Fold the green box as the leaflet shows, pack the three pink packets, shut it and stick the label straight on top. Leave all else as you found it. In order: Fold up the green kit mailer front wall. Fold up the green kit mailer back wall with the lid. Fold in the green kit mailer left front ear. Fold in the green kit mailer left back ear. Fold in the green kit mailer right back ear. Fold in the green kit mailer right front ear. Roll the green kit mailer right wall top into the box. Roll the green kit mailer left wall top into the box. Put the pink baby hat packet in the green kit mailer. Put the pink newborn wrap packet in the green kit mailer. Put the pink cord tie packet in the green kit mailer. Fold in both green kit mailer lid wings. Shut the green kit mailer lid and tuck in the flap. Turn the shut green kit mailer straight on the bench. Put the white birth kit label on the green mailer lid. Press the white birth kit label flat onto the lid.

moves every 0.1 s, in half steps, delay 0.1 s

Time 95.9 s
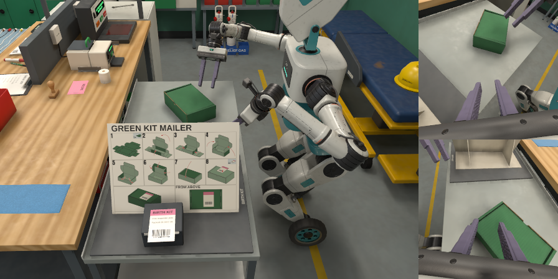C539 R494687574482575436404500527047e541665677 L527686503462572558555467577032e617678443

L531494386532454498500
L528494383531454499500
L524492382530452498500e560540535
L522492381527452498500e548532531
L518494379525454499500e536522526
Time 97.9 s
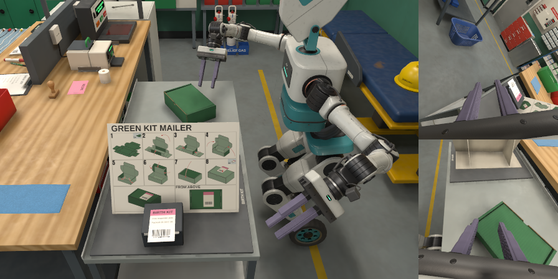C539 R494687574482574436404500528047e541664678 L537678372422552464438425525032e634676447

hold
L499500501
hold
hold
hold
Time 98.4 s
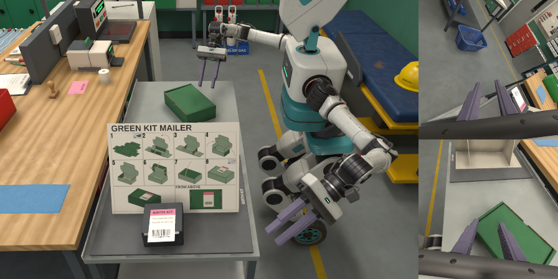C539 R494687574482574436404500527047e541665678 L537678371423551461438426524032e634676447

R500498500 L496500502
hold
hold
hold
B501500495
B503500481
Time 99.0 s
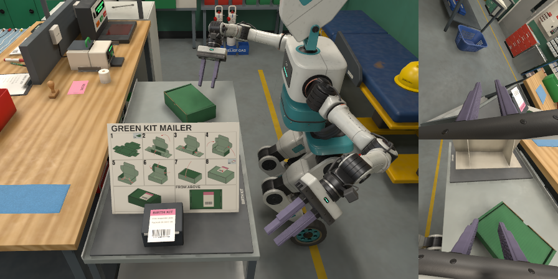C539 R494687574482574436404500528047e542664678 L536678372423551461438426525032e633676447

B506500463
R500502503 L496498502 B509500450
L496498502 B510499446
L499500501 B508499452
B505500466
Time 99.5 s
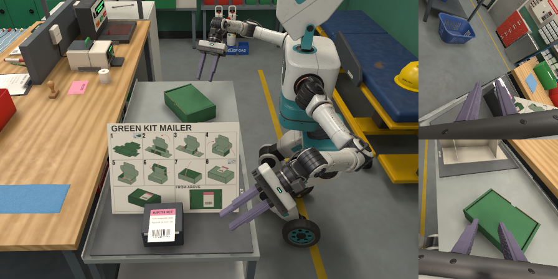C539 R491687595471574440410500543047e556665691 L499678389418551475443426534032e605676447

B502500485
R500498497 L505502494
hold
hold
hold
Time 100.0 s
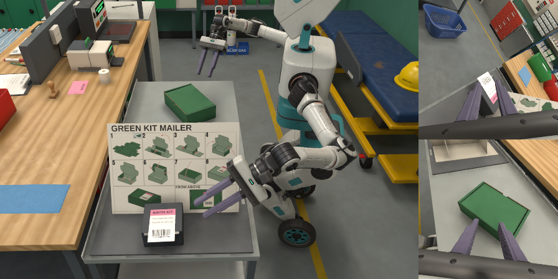C539 R491687600469574441411500547047e558664692 L491678393417551478444426537032e602676448

L481530493499508516500
L464560485498516528500
L460574481498518534500
L460570484498518534500e461574512
L460562487499516530500e444566513
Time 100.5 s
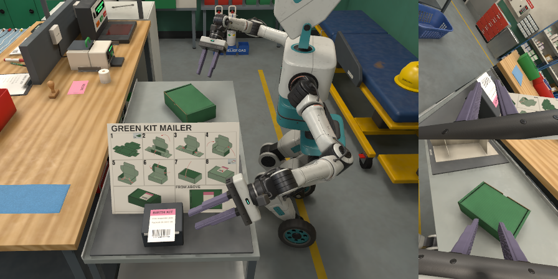C539 R491687600469574441411500547047e558664692 L484691391406533487465417543032e598689450

L457552490499512524500
L457532493498506514500
L456514494497502506500
L456506497
L460504498500500500482
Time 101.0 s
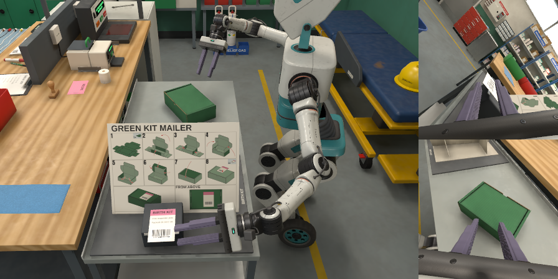C539 R491687600469574441412500547047e558664692 L471700388402517495482413546032e583694451

L476490499
L493478499
L500482500500500497500
L500494500
hold
